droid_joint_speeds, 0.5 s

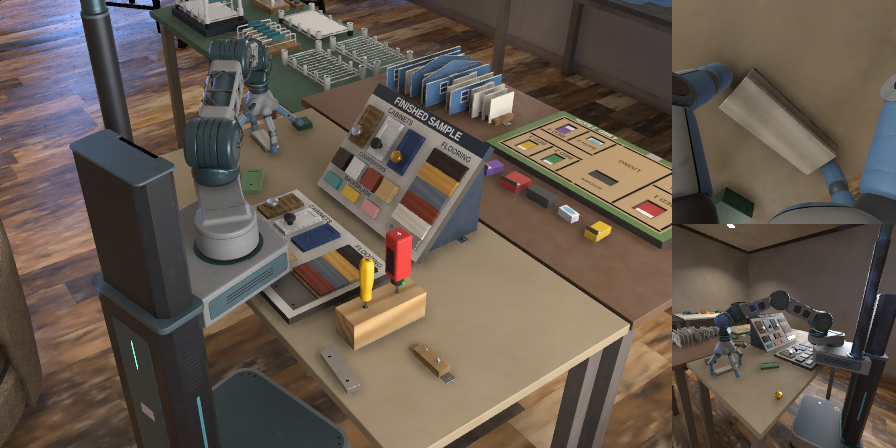R joints -55 19 60 60 3 60 -36, 578 433 20, 3 -1 -100, 35 94 0, 126, tips 0 -73 158, 124 0 139, 0 73 157, -124 0 138. Torso joints 576. Base. Camera -785 -1090 1137, 60 55 -58, 66 -75 -1

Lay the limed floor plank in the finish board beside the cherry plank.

[0.00, 0.00, 0.00, 0.00, 0.00, 0.00, 0.00, 0.38, 0.000, 0.019, 0.000, -0.008, 0.000, 0.008, 0.000, -0.023, 0.000, 0.007, 0.000, 0.007, 0.000, 0.000, 0.000, 0.000]
